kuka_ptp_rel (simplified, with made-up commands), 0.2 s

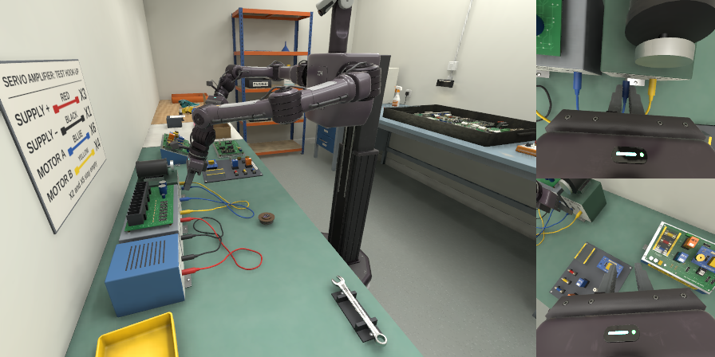R joints 86 84 -84 108 -50 7 82, 553 -324 226, 55 39 -74, 58 -82 0, 32. L joints 79 12 -92 53 -62 -21 128, 684 75 61, 39 1 -92, 2 -100 0, 11. Torso joints 730. Base. Camera 647 1001 505, -27 -87 -43, -96 29 0

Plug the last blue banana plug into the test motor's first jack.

R: PTP_REL {A1 -0.04, A2 -0.20, A3 -0.04, A4 -0.28, A5 0.01, A6 0.04, A7 -0.07}
L: PTP_REL {A1 0.01, A2 -1.71, A3 -0.06, A4 -3.97, A5 0.86, A6 1.31, A7 -2.05}
L: GRIP(0.4)
